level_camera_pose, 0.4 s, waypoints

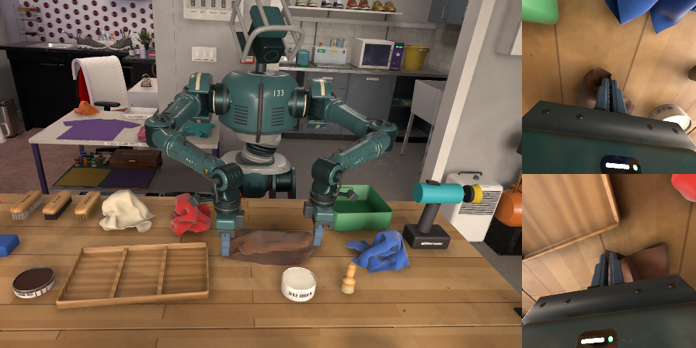R -61 587 768, -1 100 -5, -2 5 100, 5. L 185 573 812, 0 100 1, 2 1 -100, 3. Base. Camera 604, 2 43 90, 100 -6 0
R485647442499600495498505600005 L546643453500600501502501400003 B500500500

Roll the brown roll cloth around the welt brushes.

R485647442499600495498505600008 L546643453500600501502501400000
